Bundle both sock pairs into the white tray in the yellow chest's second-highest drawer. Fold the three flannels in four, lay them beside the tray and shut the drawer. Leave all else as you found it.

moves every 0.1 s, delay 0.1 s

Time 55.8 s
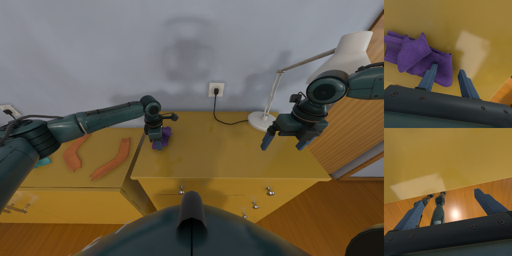C543 R575588317500600500600500501110e620502265 L464620347500600500514500401046e405557298 E500543

L500504500
L500504500
L500504500
L500504500500500500493
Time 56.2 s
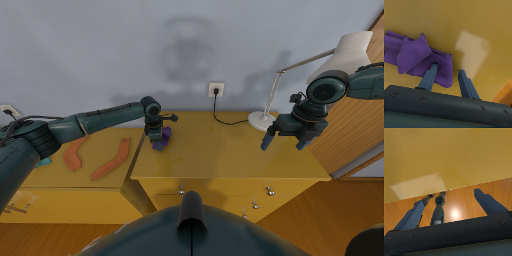C543 R575588317500600500600500501110e620502265 L464621347500600500514500401046e406558298 E500543

hold
hold
hold
L500503499499500500492
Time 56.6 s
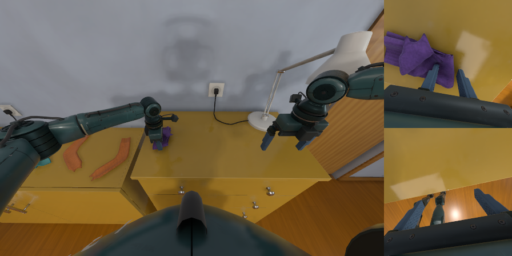C543 R575588317500600500600500501110e619502265 L464621347500600501514501401039e406558298 E500543

hold
L500503499499500500497
hold
L500504499
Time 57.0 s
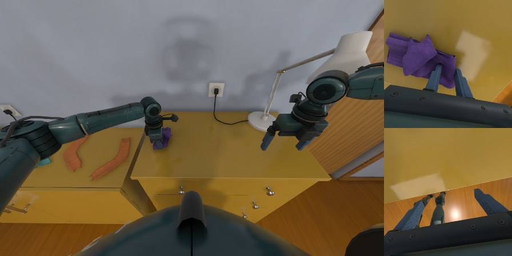C543 R575588317500600500600500501110e619502265 L464621347500600501514501401029e406558298 E500543

hold
L499504498499500500493
hold
hold
L500504499
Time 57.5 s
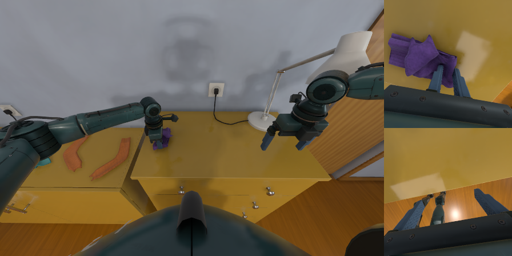C543 R575588317500600500600500501110e619502265 L464621347500600501514501401022e405558298 E500543

L500504499499500500490
L500504499499500500490
hold
hold
L499504498499500500495
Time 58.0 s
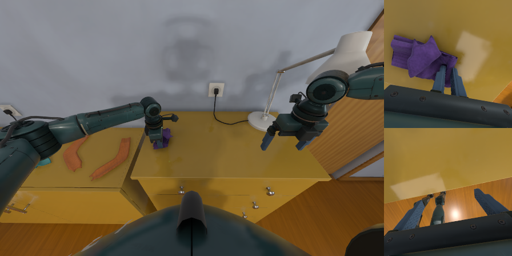C543 R575588317500600500600500501110e619502265 L464621347500600501514501401013e406558298 E500543

hold
hold
hold
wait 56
L499495501
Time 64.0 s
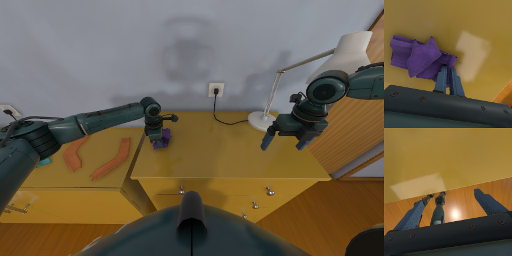C543 R575588317500600500600500501110e619502265 L464621347500600501514501401008e405558298 E500543

L499486503499501501500
L500481506499502500500
L501480507499503500500
L500483509
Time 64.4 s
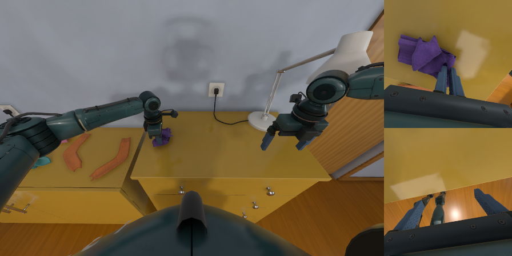C543 R575588317500600500600500501110e620502265 L463615348500600499512500401007e406556299 E500543

L500487511500502500500
L500489514500502500500
L501491515500503500500
L501493516500503500500
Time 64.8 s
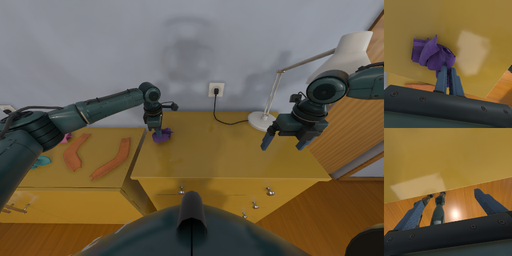C543 R575588317500600500600500501110e620502265 L464610353500600499509499400007e408553301 E500543

L500495517500502500500
L500499519500503500500
L500503520500503500500
L501507521501503500500
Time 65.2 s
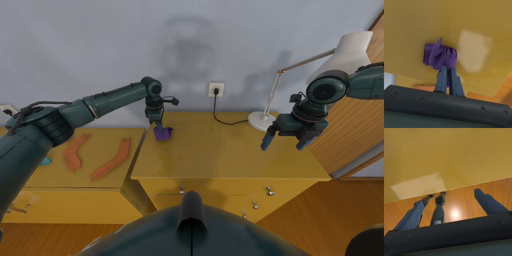C543 R575588317500600500600500501110e620502265 L464608361500600498505498400007e414552304 E500543

L501509520501503500500
L500512517
L499514515500501500500
L499516513
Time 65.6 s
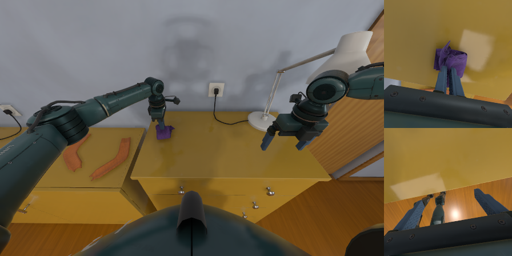C543 R575588317500600500600500501110e619502265 L464613369500600499502499400007e421553306 E500543

L500515510
L500509506
hold
hold
